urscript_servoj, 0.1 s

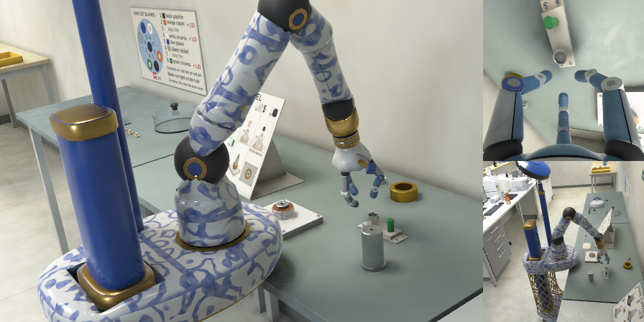R joints 45 30 47 129 -53 26 -93, 462 -27 85, 21 0 -98, -70 69 -15, 42, tips 0 -29 147, 25 14 146, -25 14 146. Torso joints 587. Base. Camera -465 -1018 715, 49 80 -35, 82 -55 -12
servoj([0.7908, 0.5273, 0.8228, 2.2502, -0.9286, 0.4530, -1.6225])
rq_move(180)
set_thumb([0.000, -0.029, 0.147])
set_index([0.025, 0.014, 0.146])
set_middle([-0.025, 0.014, 0.146])
set_torso([0.587])
set_base([0.000, 0.000, 0.0000])

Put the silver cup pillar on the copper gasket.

servoj([0.8455, 0.6440, 0.8750, 2.1177, -0.8460, 0.6535, -1.8280])
rq_move(179)
set_index([0.025, 0.015, 0.147])
set_middle([-0.025, 0.015, 0.146])
set_base([0.000, 0.000, -0.0002])
